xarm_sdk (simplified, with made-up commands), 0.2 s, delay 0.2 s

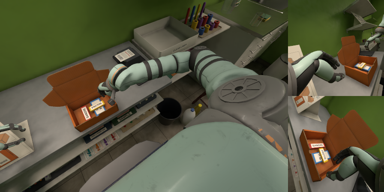R 417 -91 1020, 0 0 -100, 90 43 0, 36, tips 13 15 104, 18 64 105, 3 63 105. L 428 248 1049, 0 -71 -70, -85 37 -38, 22, tips 13 -22 105, 18 -56 105, 4 -57 105. Base. Head -35 56. Camera 56 -32 1525, 44 -33 -83, -58 -81 1
right.set_servo_cartesian([416.9, -90.7, 1019.8, 180.0, 0.1, 115.5])
right.set_gripper_position(378)
right.move_thumb(12.7, 15.1, 104.5)
right.move_index(17.9, 63.6, 105.1)
right.move_middle(3.4, 63.5, 105.4)
left.set_servo_cartesian([427.7, 247.9, 1049.3, -151.9, -37.1, -131.4])
left.set_gripper_position(232)
left.move_thumb(12.8, -21.9, 104.5)
left.move_index(17.6, -56.3, 105.2)
left.move_middle(3.8, -56.7, 104.7)
base.move(0.0, 0.0, 0.0)
head.move(-35.4, 56.1)

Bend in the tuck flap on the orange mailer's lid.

right.set_servo_cartesian([416.1, -95.7, 1019.6, 179.8, -0.1, 115.5])
right.set_gripper_position(382)
right.move_thumb(12.6, 15.7, 104.7)
right.move_index(17.8, 63.7, 105.1)
right.move_middle(3.4, 63.7, 105.4)
left.set_servo_cartesian([426.6, 243.0, 1050.7, -152.0, -36.9, -131.3])
left.set_gripper_position(231)
left.move_thumb(12.7, -22.0, 104.5)
left.move_middle(3.8, -56.6, 104.7)
base.move(0.2, 0.9, 0.0)
